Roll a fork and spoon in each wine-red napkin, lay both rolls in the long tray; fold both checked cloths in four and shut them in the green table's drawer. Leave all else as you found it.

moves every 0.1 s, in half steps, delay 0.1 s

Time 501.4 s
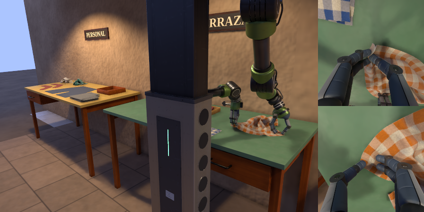C515 R679634575500600500427500569021t500480645i512518646m488519646e625547518 L621625598500600500561500579000t500504646i512493647m488493647e530563553

Rt500504500i500496500m500496500
Rt500504500i500496500m500496500
Rt500504500i500496500m500496500
Rt500504500i500496500m500496500
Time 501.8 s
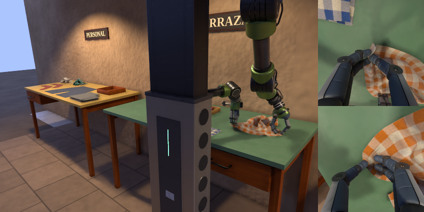C515 R679634575500600500427500569012t500485645i512514646m488514646e625547517 L621625598500600500561500579000t500504646i512493647m488493647e530563552

Rt500504500i500496500m500496500
Rt500504500i500496500m500496500
Rt500504500i500496500m500496500
Rt500504500i500496500m500496500
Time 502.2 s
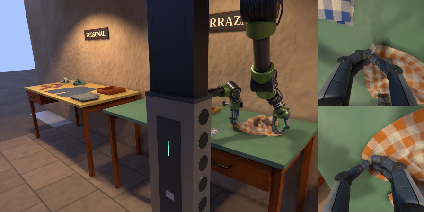C515 R679634575500600500427500569004t500489645i512510646m488511646e625547517 L621625598500600500561500579000t500504646i512493647m488493647e530563552

Rt500504500i500496500m500496500
Rt500504500i500496500m500496500
Rt500504500i500496500m500496500
Rt500504500i500496500m500496500
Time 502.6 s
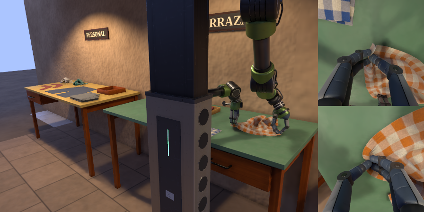C515 R679634575500600500427500569000t500493645i512505646m488506646e625547517 L621625598500600500561500579000t500504646i512493647m488493647e530563552

Rt500505500i500496500m500495500
Ri500495500m500495500
Rt500508496i500494497m500494497
Rt500516492i500487494m500487494
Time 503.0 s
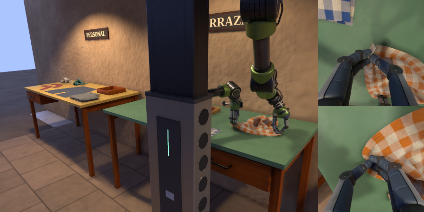C515 R679633575500600500427500569000t500495647i512504648m488505648e625547517 L621625598500600500561500579000t500504646i512493647m488493647e530563552

Rt500522487i500483491m500483491
Rt500521488
hold
hold
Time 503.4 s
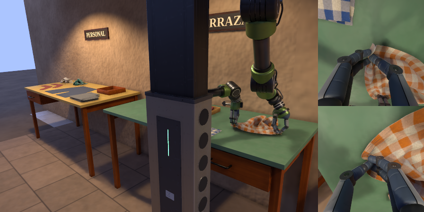C515 R679634575500600500427500569000t500498645i512502646m488502646e625547517 L621625598500600500561500579000t500504646i512493647m488493647e530563552

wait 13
R497500497t500515491i500489494m500488494
R497496497t500500497i500502498m500502498
R497488497t500483500i500514499m500517500
R494480497t500481501i500520500
R492474497t500479502i500520502m500519502
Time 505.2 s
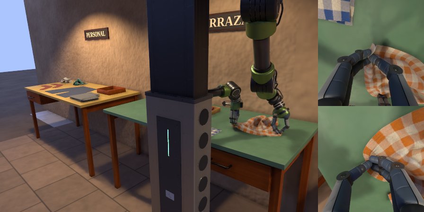C515 R679633575500600500427500569002t500490644i512508645m488510646e624548517 L621625598500600500561500579000t500504646i512493647m488493647e530563552

R490472498t500488501m500512501
R490472498m500507500
R489472497
R490476498i500501500
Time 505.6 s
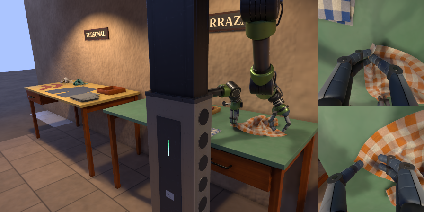C515 R678629574500600500427500569033t500474646i512524647m488525647e623549515 L621625598500600500561500579000t500504646i512493647m488493647e529563552

R493480498
hold
R496494498
hold
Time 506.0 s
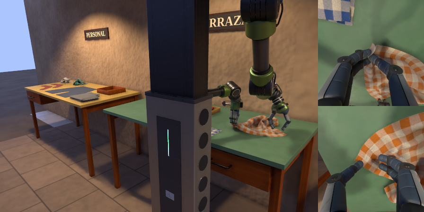C515 R677626574500600500427500569034t500474646i512525647m488525646e622550514 L621625598500600500561500579000t500504646i512493647m488493647e529563552

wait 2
R501504499
R504510499500498500500
R507520499500496500500
R507526499500494500500
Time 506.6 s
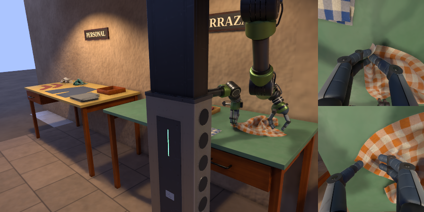C515 R677627575500600500427500569034t500474646i512525647m488525646e622550514 L621625598500600500561500579000t500504646i512493647m488493647e529563552

R506528500
R503526500
R501522499
R499518499
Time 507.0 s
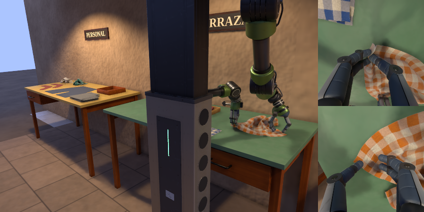C515 R678631575499600500425500567034t500474646i512525647m488525646e623549516 L621625598500600500561500579000t500504646i512493647m488493647e529563552

R499514499
R499510499
hold
hold
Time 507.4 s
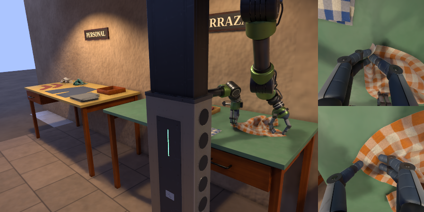C515 R679633575500600500425500567034t500474645i512525647m488525646e624548517 L621625598500600500561500579000t500504646i512493647m488493647e529563552

hold
R500504497t500504500i500496500m500496500
R503504494t500505500i500495500m500495500
R504504493i500495500
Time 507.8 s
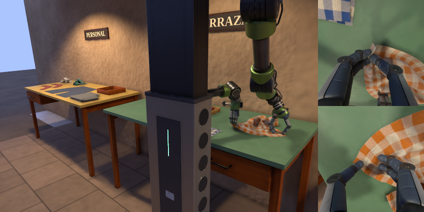C515 R679634575500600500425500567031t500475645i512524647m488524646e624548517 L621625598500600500561500579000t500504646i512493647m488493647e530563552

R503504492t500504500i500495500m500495500
R503504492t500504500i500495500m500495500
R503504492t500504500i500495500m500495500
R504504490t500504500i500495500m500495500
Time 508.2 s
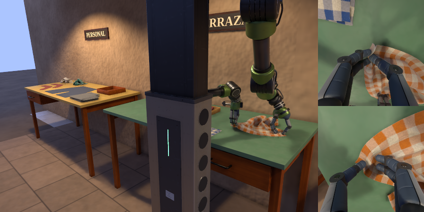C515 R680634574500600500425500567020t500480645i512518647m488518646e624548516 L621625598500600500561500579000t500504646i512493647m488493647e530563553

R504504490t500504500i500495500m500495500
R504504490i500495500m500495500
R504504490t500503501i500495500m500495500
R504504490t500503501i500495500m500496500
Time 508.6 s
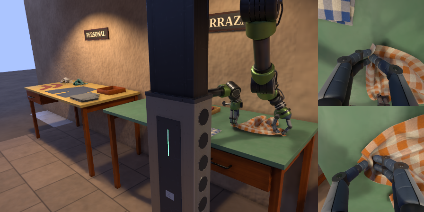C515 R681634573500600500425500567010t500485645i512513646m488513646e624548516 L621625598500600500561500579000t500504646i512493647m488493647e530563552

R504504490t500503501i500495500m500496500
Rt500504500i500495500m500495500
R502504493t500504500i500495500m500495500
Rt500504501i500495500m500495500
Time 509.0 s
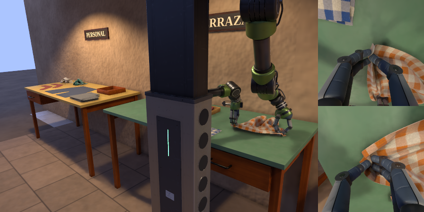C515 R682634572500600500425500567000t500490645i512508647m488508647e625549515 L621625598500600500561500579000t500504646i512493647m488493647e530563552

Rt500504501i500495500m500495500
Rt500504500i500494500m500495500
Rt500504498i500496498m500496498
Rt500512494i500490495m500490495
Rt500519490i500484492m500484492
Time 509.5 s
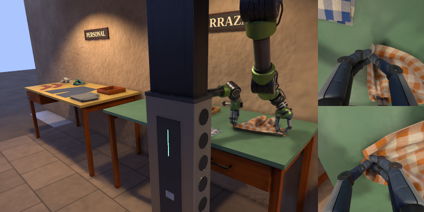C515 R682633572500600500425500567000t500492646i512506648m488506648e625549515 L621625598500600500561500579000t500504646i512493646m488493647e530563553

Rt500521489i500483492m500483492
hold
Rm500483492
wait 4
R500498497 L501494501
R501490499 L504490504
R506476500500502500500 L511480509
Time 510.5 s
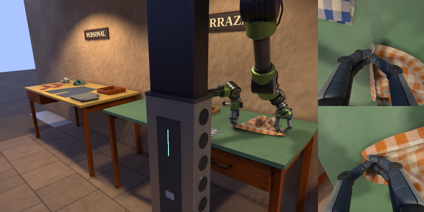C515 R682633572500600500425500567000t500493645i512505647m488505647e625549515 L621625598500600500561500579000t500504646i512493646m488493647e530563553

R508460500 L518472513
R514442500501504499500 L524460519
R518430502 L528450523
R520420503501504499500 L533442526501500499500
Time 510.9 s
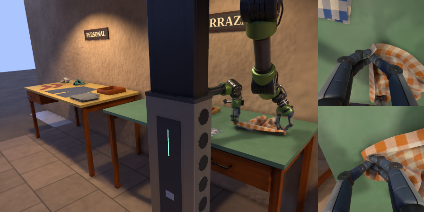C515 R683628572500600500426500567000t500493645i512505647m488505647e625549514 L623621600500600500561500579000t500504646i512493647m488493647e532563554

R522414506503506497500 L537436528503500497500
R524412505504506496500 L539432529506502494500
R524412505506506494500 L539426529507502493500
R523412503507506493500 L539424529509502492500
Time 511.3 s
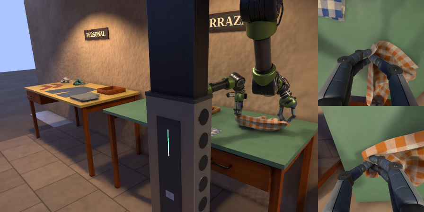C515 R687615573501600502428499569000t500493645i512505647m488505647e625549513 L629611604501600502561498579000t500504646i512493647m488493647e538561556

R523412503509506492500 L537422528509502492500
R524412505510506490500 L537422528509502492500
R524412505510506490500 L537420531509502492500
R524414505509508492500 L539420529510502490500
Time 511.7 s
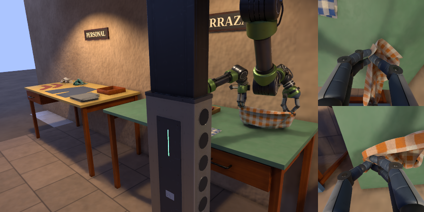C515 R691601574505600506430499572000t500493645i512505647m488505647e626550513 L636599609505600506562492578000t500504646i512493647m488493647e543560559

R524414505509508492500 L537420531510502490500
R521414505509506492500 L537420528510502490500
R521412505510506490500 L536420529510502490500
R521412505512506492500 L536418526510502490500
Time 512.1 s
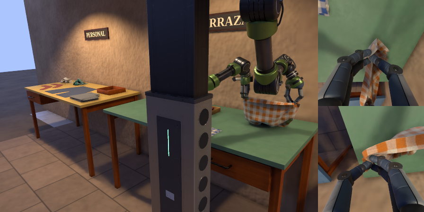C515 R696588575511599511433499574000t500493645i512505647m488505647e628548514 L642586615511599511562484577000t500504646i512493647m488493647e549557561

R520412506512506492500 L533418526512502492500
R518414508512504492500 L531416523512502492500
R517414506510502490500 L529416522512504492500
R515414507510502490500 L526414522510504490500
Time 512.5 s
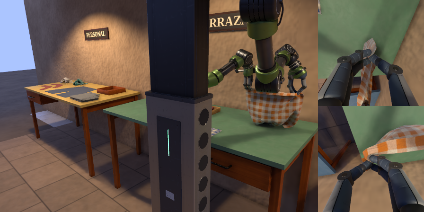C515 R699573577516597517435497576000t500493645i512505647m488505647e630547515 L649573619516597517562477575000t500504646i512493647m488493647e555554564

R515412507510504490500 L526414522510504490500
R513416507510504490500 L523416522510502490500
R514420506509502492500 L525420520510502490500
R511430506509502492500 L522430518509502492500
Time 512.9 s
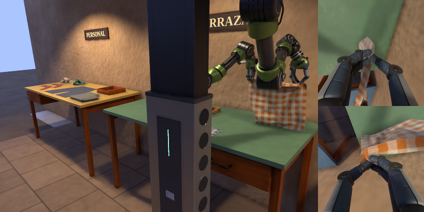C515 R702560578521595522437496577000t500494645i512505647m488505647e632544518 L653560623521595522562470572000t500504646i512493647m488493647e560551567

R510442504507502493500 L517442515509502495500
R506456503506502494500 L512456510507502496500
R503468500 L507468507
L503480503503500497500
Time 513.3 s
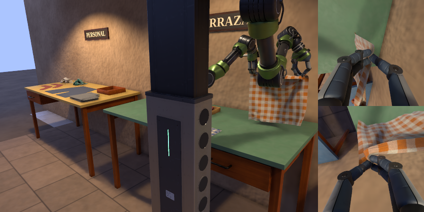C515 R704550579525593526437495578000t500494645i512505647m488505647e634542520 L657550626525593526562464570000t500504646i512493647m488493647e564548569

hold
R499496499 L497496500
hold
hold
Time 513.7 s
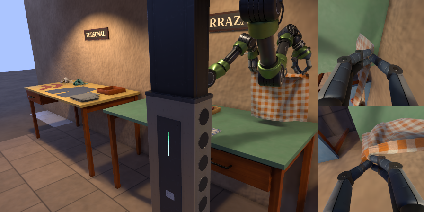C515 R705548579526593527437495578000t500494645i512505647m488505647e634541520 L658547626526593527561463569000t500504646i512493647m488493647e565548569

hold
hold
L496498498
R496498498
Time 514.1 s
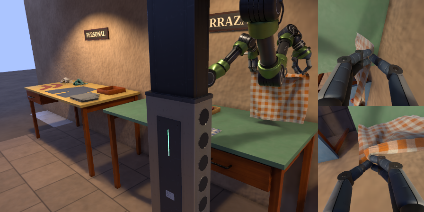C515 R705548579526593527437495578000t500494645i512505647m488505647e634541520 L658547627526593527561462569000t500504646i512493647m488493647e565548569

hold
hold
hold
hold
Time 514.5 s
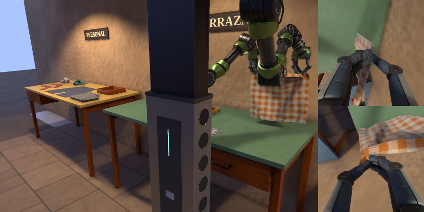C515 R705547579526593527437495578000t500494645i512505647m488505647e634541520 L658547626526593527561462569000t500504646i512493647m488493647e565548569

hold
hold
hold
hold
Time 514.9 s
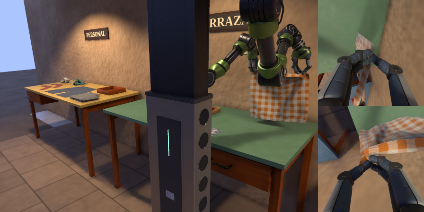C515 R705548579526593527437495578000t500494645i512505647m488505647e634541520 L658547626526593527561462569000t500504646i512493647m488493647e565548569

L496500498
R493500493 L492502494
R486504485 L485506487
R475514474 L474514475
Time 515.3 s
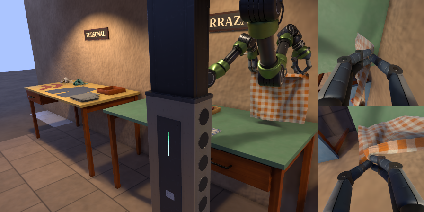C515 R704548579526593527437495578000t500494645i512505647m488505647e634541520 L657548626526593527561462569000t500504646i512493647m488493647e565548569

R463520464 L463520464499500501500
R454526455499500501500 L454528455
R450528451 L450528451497498503500
R450530448497500503500 L449530449
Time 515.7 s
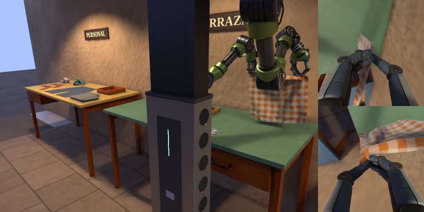C515 R700550575525593527437495578000t500494645i512505647m488505647e631546516 L653550622525593527562463570000t500504646i512493647m488493647e560552566

R449532446 L449530449
R449532446 L448532448499498501500
R449532446499500501500 L448534448
R449534446497500503500 L448536448496498501500
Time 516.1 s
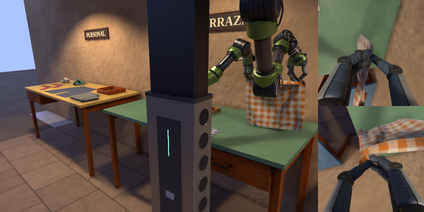C515 R692556566524593526437495578000t500494645i512505647m488505647e624552509 L645556613524593526561464570000t500504646i512493647m488493647e552556561

R449540446 L448540448
R449548449497500503500 L448548448497500503500
R449558449497500503500 L448558448497500503500
R450564448497500503500 L448566448497500503500
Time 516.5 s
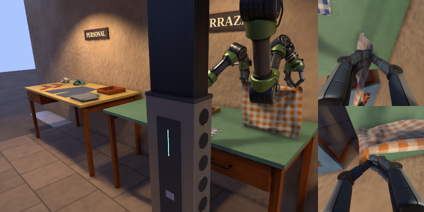C515 R684562558523594525437495578000t500494645i512505647m488505647e617557500 L637562605524594525561466571000t500504646i512493647m488493647e542560556

R449568446497500503500 L449570446496498504500
R449570446497500503500 L449570446
R449572446496500504500 L450570448497500503500
R449572446 L449572449497500503500
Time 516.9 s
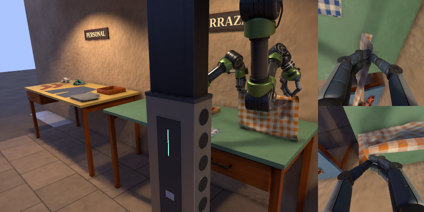C515 R676573549522595524438495578000t500494645i512505647m488505647e609562489 L629573596522595523561468572000t500504646i512493647m488493647e530563551

R449572446496500504500 L449572449496500504500
R448572448 L448572448
R449572446497500503500 L448572448496500504500
R449572446497500503500 L448572448
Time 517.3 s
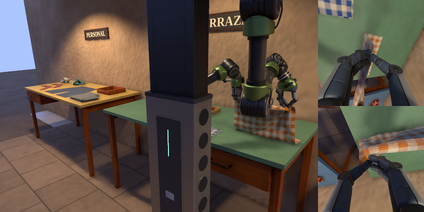C515 R668585541520596521438495578000t500494645i512505647m488505647e601564477 L621585588520596522562470573000t500504646i512493647m488493647e518564548

R449572446497500503500 L448572448497500503500
R449572446496500504500 L448572448497498503500
R450572448 L450572448494498503500
R450572448497500503500 L449572449
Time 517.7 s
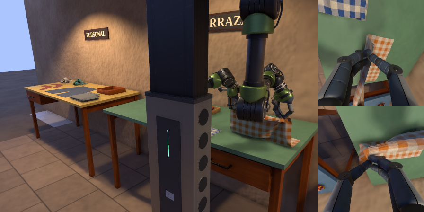C515 R660597532518596520438496578000t500494645i512505647m488505647e593564465 L612597579519596520562473574000t500504646i512493647m488493647e507563547

R450572448497500503500 L449572449496500504500
R449570446497500503500 L448572448
R449570446497500503500 L449572446497500503500
R449572446497498503500 L449572446497500503500
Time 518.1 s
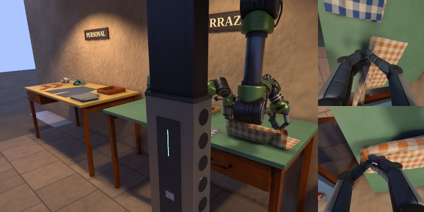C515 R652609524517597518438496578000t500494645i512505647m488505647e587562455 L604609571517597518562475574000t500504646i512493647m488493647e498562548

R449572446496498504500 L449572449496500504500
R452570449 L450570451496500504500
R455566452496500504500 L454566455496500504500
R461558459496500504500 L460558461496500504500
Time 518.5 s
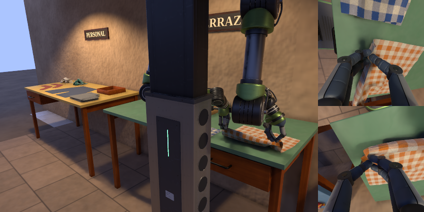C515 R643620516515598516437496578000t500494645i512505647m488505647e582559445 L596620563515597516562478575000t500504646i512493647m488493647e492561551

R470548468494500506500 L470548468493500504500
R479534478 L479536478
R486522485497500503500 L488524487496498504500
hold
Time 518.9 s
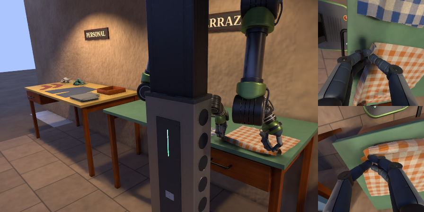C515 R638629510513598514438497578000t500494645i512505647m488505647e581558441 L591629557513598514563481576000t500504646i512493647m488493647e490560553

R497506494499500501500 L496504496499500501500
hold
R500500500
hold
